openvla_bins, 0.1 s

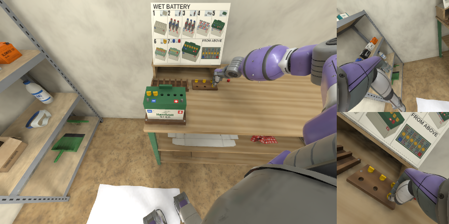R 290 -177 735, 0 55 83, 2 -83 55, 0, tips 15 40 124, 16 56 125, 6 44 67, -10 41 59. L -480 175 213, 0 60 80, 46 71 -53, 96, tips 15 12 123, 21 -106 124, 4 -106 125, -13 -107 122. Base. Head -27 53. Camera 1370, 0 -60 -80

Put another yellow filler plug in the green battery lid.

125 125 119 128 122 119 0 128 128 128 128 128 128 128 128 128 128 128 128 128 128 128 128 128 128 255 128 128 128 128 128 128 128 128 128 128 128 128 128 128 128 128 128
